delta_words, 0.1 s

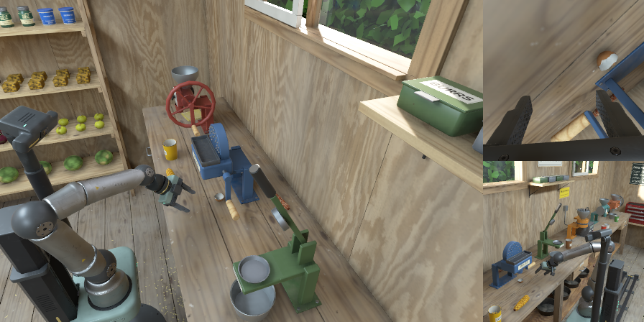R -207 845 891, 63 75 20, 21 -41 89, 70. Camera 1797, 0 59 81, 100 0 0

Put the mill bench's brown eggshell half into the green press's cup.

R down 18 away 33 tipnear 9 ccw 12 tipright 7
